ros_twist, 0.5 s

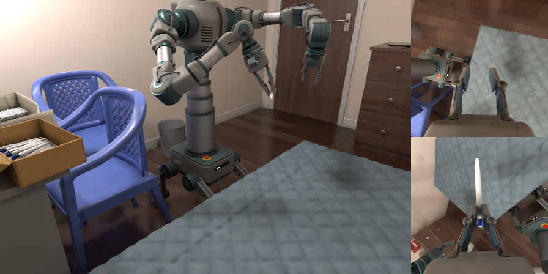R 538 -168 442, 41 24 -88, -74 -48 -48, 9. L 529 148 429, -25 42 -87, 96 24 -16, 41. Base. Camera 1067 -1008 691, -65 64 -40, 71 71 -2

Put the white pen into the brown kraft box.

right_twist: {linear: {x: 0.000, y: -0.006, z: -0.001}, angular: {x: 0.00, y: 0.00, z: 0.00}}
right_gripper: {position: 0.000}
left_twist: {linear: {x: 0.000, y: -0.006, z: 0.001}, angular: {x: 0.00, y: 0.00, z: 0.00}}
left_gripper: {position: 0.041}
cmd_vel: {linear: {x: 0.000, y: -0.005}, angular: {z: -0.001}}
